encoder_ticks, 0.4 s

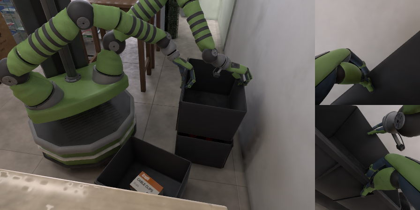R joints -65 69 8 72 -69 46 67, 397 440 484, 21 -17 -96, 74 67 4, 5, tips 14 35 148, 22 54 143, 6 56 144. L joints 62 26 32 112 36 -43 -67, 568 694 486, 13 45 -89, -75 -54 -38, 2, tips 14 -32 146, 22 -49 144, 6 -50 144. Torso joints 11. Camera 996 -158 1116, -59 43 -68, 58 81 0
1305,2838,2144,2870,1267,2573,2813,5,14,35,148,22,54,143,6,56,144,2758,2348,2409,3324,2456,1554,1281,2,14,-32,146,22,-49,144,6,-50,144,11

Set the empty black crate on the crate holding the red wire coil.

1291,2863,2131,2858,1257,2584,2824,0,14,55,144,21,38,136,5,49,141,2798,2378,2442,3333,2399,1535,1328,0,20,-57,143,20,-33,136,5,-39,138,12
